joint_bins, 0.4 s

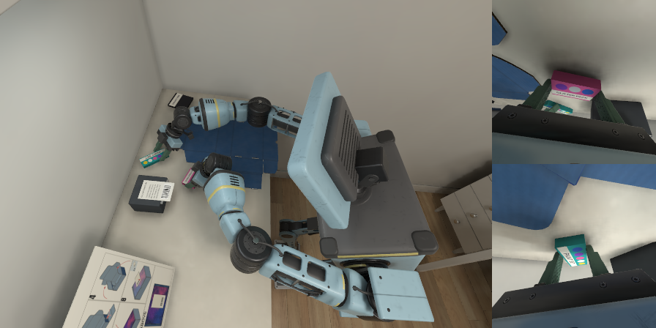R joints 118 31 -89 47 102 -51 -30, 784 -262 21, 50 35 -79, -64 77 -6, 45. L joints 127 -11 -101 64 -111 64 -115, 619 -158 29, 52 -17 -84, 31 95 0, 78. Torso joints 334. Base. Camera 470 298 863, -7 -55 -83, -99 -5 11

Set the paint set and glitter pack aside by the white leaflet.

150 147 108 171 126 129 161 83 145 176 132 200 127 135 140 158 125 128 128 128
